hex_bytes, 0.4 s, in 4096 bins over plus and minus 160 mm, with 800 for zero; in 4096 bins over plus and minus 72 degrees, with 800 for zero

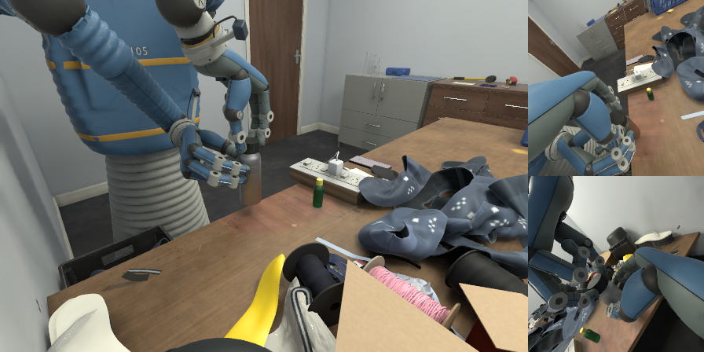R -55 292 632, 92 32 -23, -25 0 -97, 49, tips 25 32 198, 42 107 200, 11 107 199, -19 69 90. L -38 219 636, 3 100 -5, -49 -3 -87, 40, tips 26 -39 198, 42 -104 199, 11 -105 199, -19 -70 90. Camera 429, 0 45 89, 100 1 0

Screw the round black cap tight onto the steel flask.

7EE7FE80B7FB7F77FDC7380C7FE7F58008008008008008008008008008097F97D78157EB7FFD68800800800800800800800800800800800800
